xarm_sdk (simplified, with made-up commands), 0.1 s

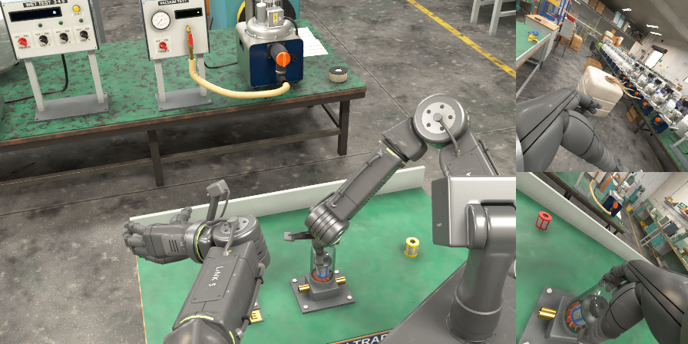R 486 -179 122, 0 -2 -100, 64 -77 1, 64, tips 13 -1 105, 19 75 106, 3 76 106, -11 73 103, -24 73 92. L 505 212 446, 84 -42 -34, -42 -90 8, 81, tips 13 10 103, 18 -89 104, 3 -89 105, -11 -90 102, -24 -88 86. Base. Camera -161 595 1058, 61 -55 -57, -69 -72 -3
right.set_servo_cartesian([485.7, -178.7, 122.0, 179.3, 0.8, 39.7])
right.set_gripper_position(679)
right.move_thumb(12.8, -1.4, 104.7)
right.move_index(18.7, 75.1, 105.7)
right.move_middle(2.5, 76.3, 105.8)
right.move_ring(-10.6, 73.3, 102.5)
right.move_little(-23.9, 72.8, 91.9)
left.set_servo_cartesian([504.7, 211.8, 445.6, 167.2, -69.4, -13.1])
left.set_gripper_position(850)
left.move_thumb(12.7, 10.3, 103.3)
left.move_index(17.8, -89.0, 104.3)
left.move_middle(3.3, -89.5, 105.3)
left.move_ring(-10.6, -90.1, 102.1)
left.move_little(-23.6, -87.9, 85.7)
base.move(0.0, 0.0, 0.0)

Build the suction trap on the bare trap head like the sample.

right.set_servo_cartesian([481.6, -175.5, 121.5, 180.2, 0.1, 72.7])
right.move_thumb(13.2, -0.2, 104.7)
right.move_index(17.7, 77.1, 105.7)
right.move_middle(3.5, 77.3, 105.8)
right.move_ring(-10.5, 77.8, 102.3)
right.move_little(-23.7, 79.4, 90.0)
left.set_servo_cartesian([505.0, 211.3, 445.6, 167.5, -69.4, -13.3])
base.move(0.0, -0.1, 0.0)
